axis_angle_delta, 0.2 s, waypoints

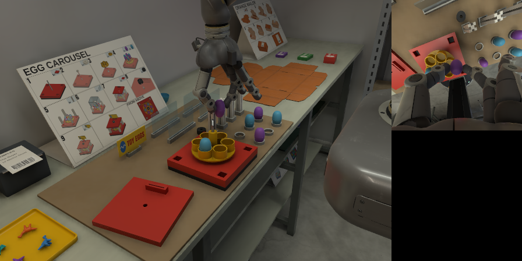R 519 -166 958, -1 -3 -100, -36 -93 3, 25, tips 0 -26 176, 30 103 173, 0 22 178, -30 107 171. Base. Camera 87 510 1314, 53 -70 -48, -81 -59 -4

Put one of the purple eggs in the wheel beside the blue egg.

position: 0.6 4.6 2.0; rotation: 0.04 0.24 0.97 3.2; gripper: 1.0; thumb: 0.0 0.5 -0.2; index: 0.0 0.6 -0.4; middle: 0.0 -0.8 -0.3; ring: 0.0 0.1 -0.1
base: 0.0 0.0 0.0
